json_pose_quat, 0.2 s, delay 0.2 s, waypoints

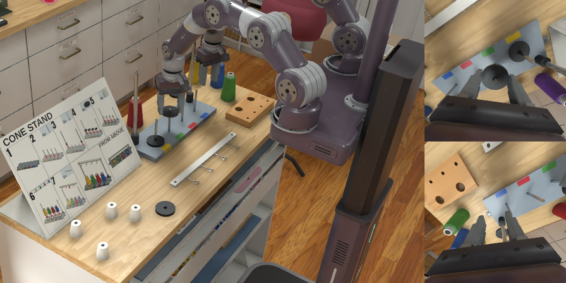R 501 -122 127, 1 0 -100, 32 95 0, 44. L 528 71 91, 1 0 -100, 64 77 1, 56. Base. Camera -371 1495 1188, 37 -72 -59, -85 -51 9
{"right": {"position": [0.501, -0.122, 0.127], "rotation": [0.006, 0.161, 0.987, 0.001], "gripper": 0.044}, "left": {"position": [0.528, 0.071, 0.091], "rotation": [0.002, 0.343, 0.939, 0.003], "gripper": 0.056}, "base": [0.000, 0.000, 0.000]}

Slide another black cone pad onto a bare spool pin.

{"right": {"position": [0.501, -0.121, 0.127]}, "left": {"position": [0.527, 0.071, 0.032], "rotation": [0.001, 0.347, 0.938, 0.005], "gripper": 0.050}}
